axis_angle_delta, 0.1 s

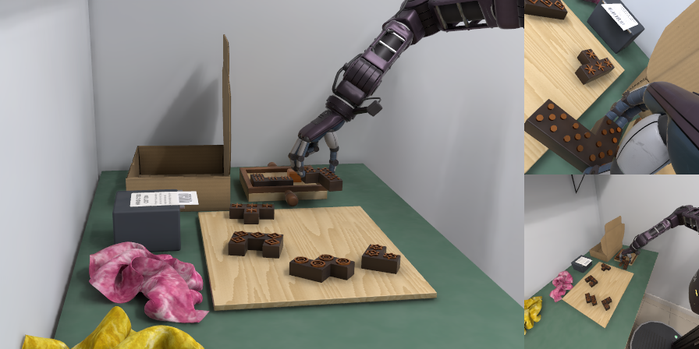R 455 -269 860, 0 0 -100, 99 15 0, 50, tips 13 8 105, 19 70 105, 5 70 105, -8 35 48, -18 35 43. Base. Camera 749 1040 1224, -14 -95 -27, -99 14 1

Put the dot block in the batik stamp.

position: 0.2 -6.3 0.1; rotation: -0.04 0.06 -1.00 3.1; gripper: 3.5; thumb: 0.1 1.8 -0.2; index: -0.1 -1.0 -0.1; middle: 0.0 -1.0 -0.2; ring: 0.0 0.0 0.0; little: 0.0 0.0 0.0
base: 0.0 0.0 0.0
